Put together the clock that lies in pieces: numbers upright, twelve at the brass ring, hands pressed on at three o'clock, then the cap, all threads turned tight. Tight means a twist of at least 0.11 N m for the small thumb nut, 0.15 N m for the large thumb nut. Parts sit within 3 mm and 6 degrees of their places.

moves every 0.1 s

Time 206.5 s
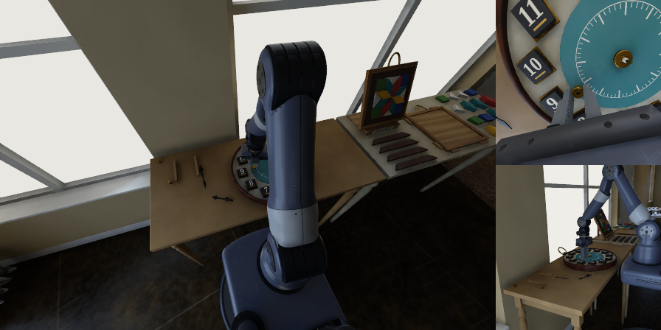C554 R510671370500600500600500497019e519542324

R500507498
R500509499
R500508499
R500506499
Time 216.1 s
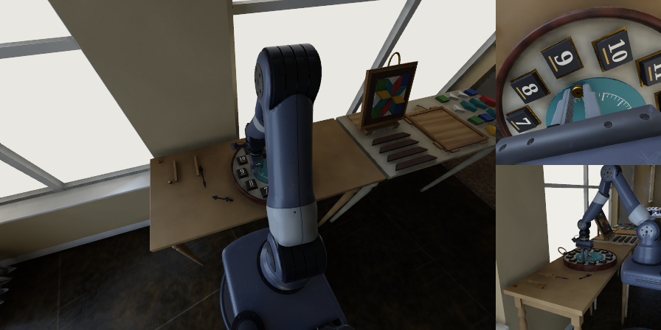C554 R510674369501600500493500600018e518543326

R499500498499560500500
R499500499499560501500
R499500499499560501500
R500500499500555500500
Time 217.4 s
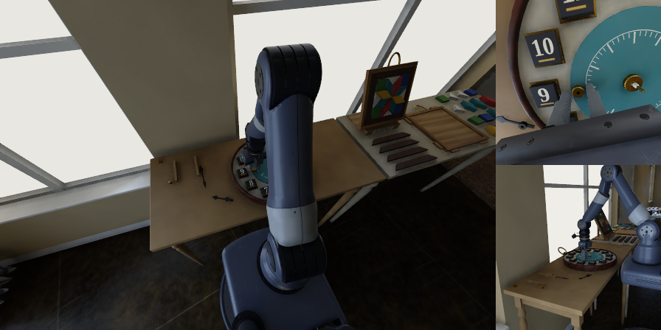C554 R510674369500600500591500542027e518543326

hold
R500501500500487500500
R500501500500463500500
R500501500500446500500
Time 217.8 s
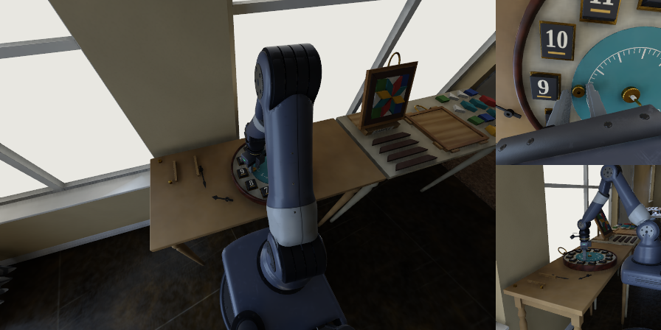C554 R510674369500600500570500571027e518543326

R501501500500441500500
R501501500500440500500
R500501499501441500500
R500501499501442501500
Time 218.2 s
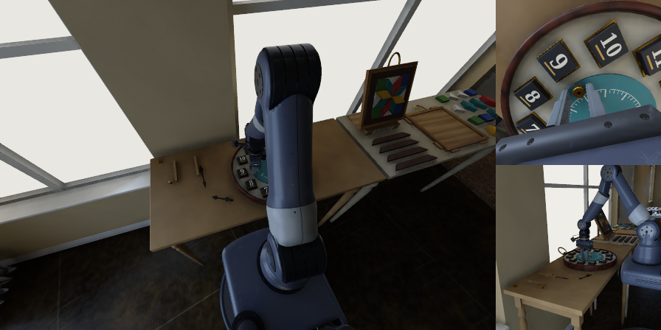C554 R510674369500600500488500599027e518543326

R500500500500441500500
R500501500500440500500
R500501500500440500500
R501501500500441500500
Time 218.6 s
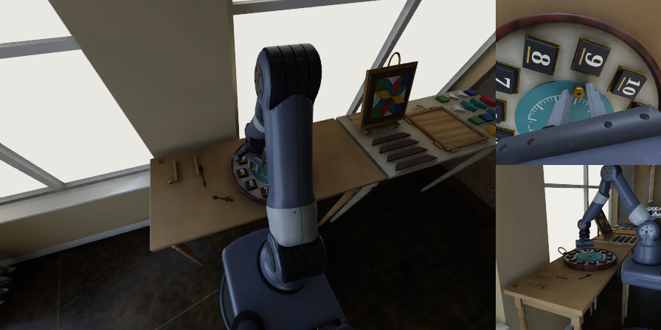C554 R510674369500600500421500561027e518543326

R500501500500441500500
R500501499500441500500
R500501499500440500500
R500500500501441500500
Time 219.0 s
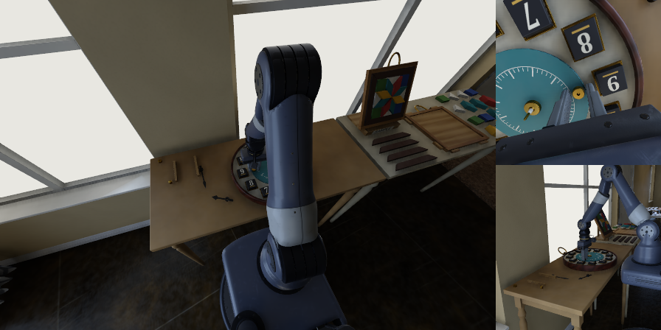C554 R510674369500600500406500466027e518543326

R500500500501440500500
R501501500500441500500
R501501500500441500500
R500501500500440500500
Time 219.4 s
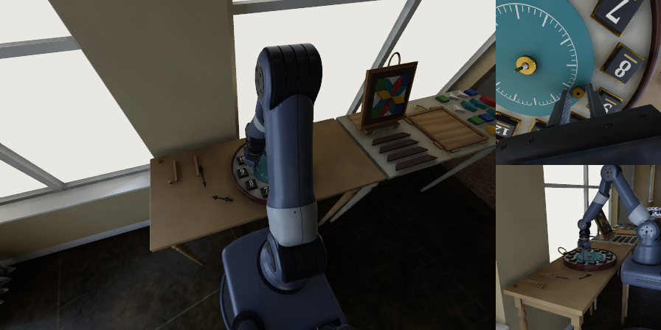C554 R510674369500600500468500405027e518543326

R500501499500441500500
R500501499501441500500
R500501500501441500500
R500501500500440500500
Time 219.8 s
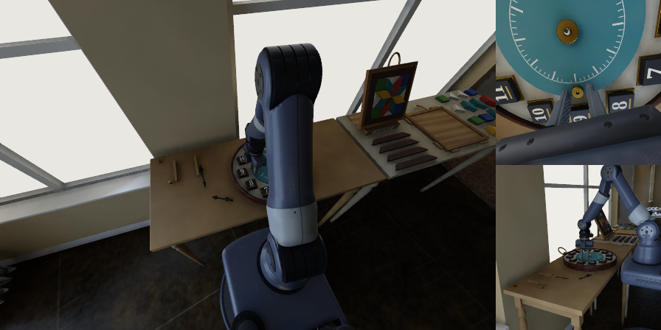C554 R510674369500600500544500410027e518543326

R501501500500440500500
R501500500501441500500
R500500500501441500500
R500501500500454500473
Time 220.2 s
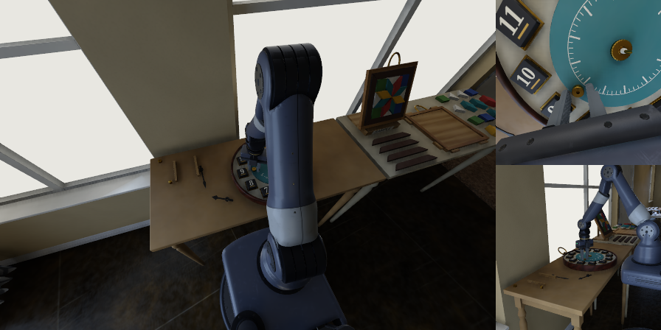C554 R510674369500600500599500487027e518543326

R500501500500478500500
hold
hold
hold
hold
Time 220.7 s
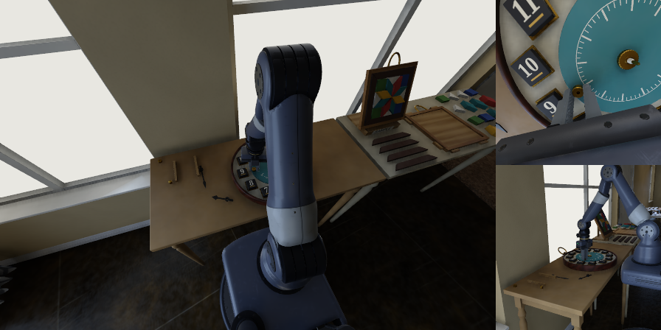C554 R510674369500600500600500498018e518543326

R500501499500514500500
R500501499500537500500
R501501499500554500500
R501501499500558500500
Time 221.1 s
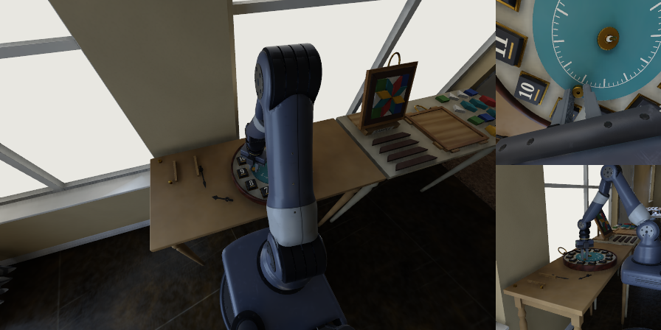C554 R510674369500600500581500442018e518543326

R501501499499559500500
R501501499499559500500
R501501499499559500500
R501501499499559500500
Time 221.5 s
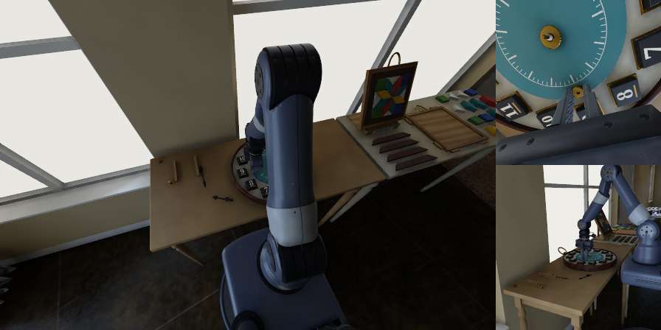C554 R510674369500600500506500400018e518543326

R501501499499559500500
R501501499499560500500
R501501498499560500500
R501501498499559500500
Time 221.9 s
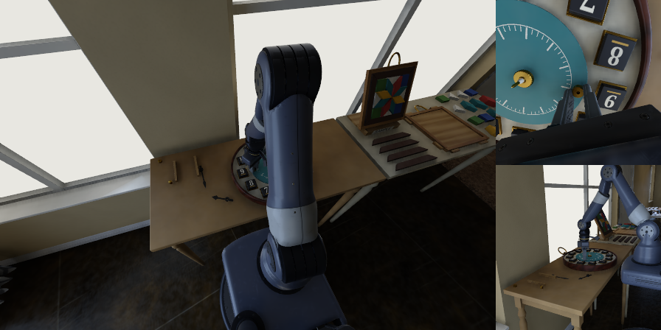C554 R510674369500600501426501433018e518543326

R501501498499559500500
R501501498499560500500
R501500498499559500500
R501500498499560501500
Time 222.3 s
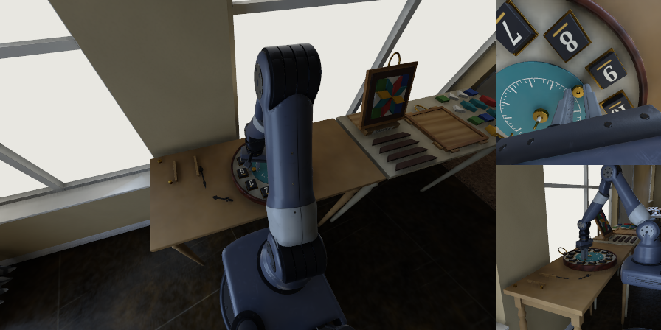C554 R510674369501600501401501516018e518543326

R501500498499559501500
R500500498499559501500
R500500498499559500500
R500500498499559500500
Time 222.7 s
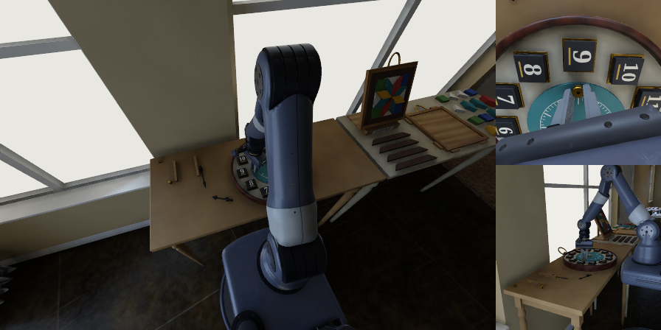C554 R510674369501600500451500587018e518543326

R500500498499559500500
R500500498499559500500
R500500498499560500500
R500500499499559501500
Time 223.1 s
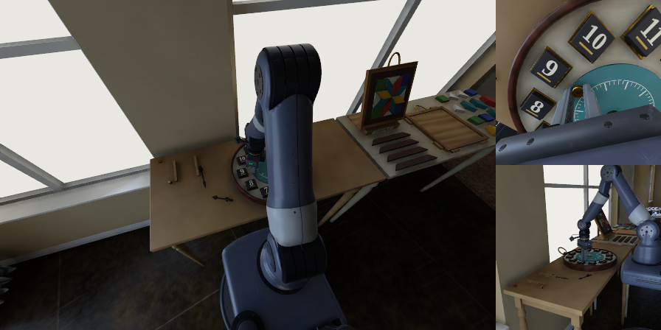C554 R510674369500600500537500593018e518543326

R500500499499560501500
R500500499499559500500
R500500499500546500500
R500500499500522500500
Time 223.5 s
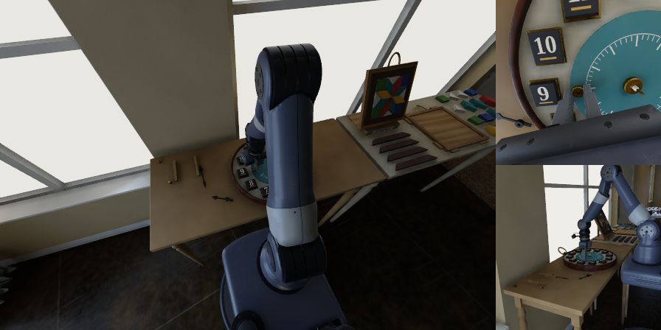C554 R510674369500600500590500543018e518543326

hold
hold
R500500499500500500510
R500500499500500500509
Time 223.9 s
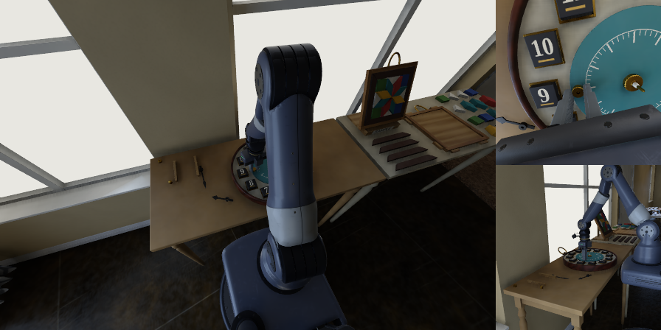C554 R510674369500600500591500541024e518543326

hold
hold
R500501500500495500500
R500501500500475500500
